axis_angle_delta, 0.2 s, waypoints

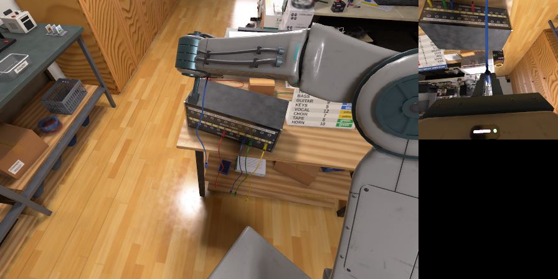R 392 569 1225, 64 39 -66, -52 86 1, 13. Base. Head 42 53. Camera -21 199 1611, 45 40 -80, 66 -75 0

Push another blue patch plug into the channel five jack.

position: 0.2 0.0 -6.8; rotation: -0.38 0.75 -0.54 4.6; gripper: 0.0
base: 0.0 0.0 0.0
